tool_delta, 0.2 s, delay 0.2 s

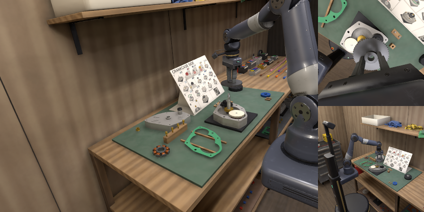R 339 358 1051, 0 100 1, -21 0 98, 37. Base. Camera 581, -5 40 92, 99 13 0

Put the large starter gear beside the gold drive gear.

R534464513501501501494 B500500500
